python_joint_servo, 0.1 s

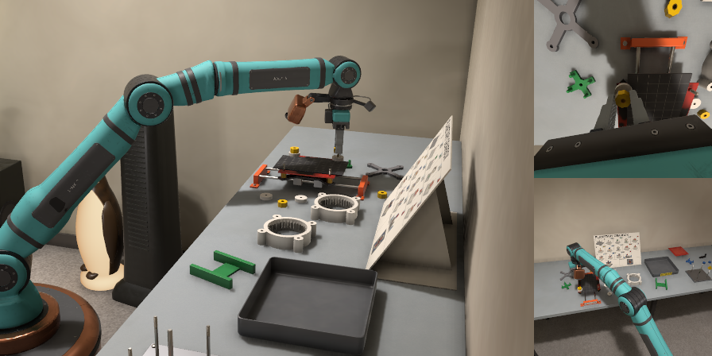R joints -2 38 51 0 90 -161, 1017 32 102, 0 0 -100, -29 -96 0, 24. Base. Camera 358 -1676 687, 23 91 -35, 97 -24 2
arm.servo_j([-0.034, 0.668, 0.887, 0.000, 1.578, -2.811])
arm.gripper.move(0.024)
base.move(0.000, 0.000, 0.000)

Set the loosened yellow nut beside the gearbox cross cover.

arm.servo_j([-0.022, 0.709, 0.796, 0.000, 1.630, -2.684])
arm.gripper.move(0.018)
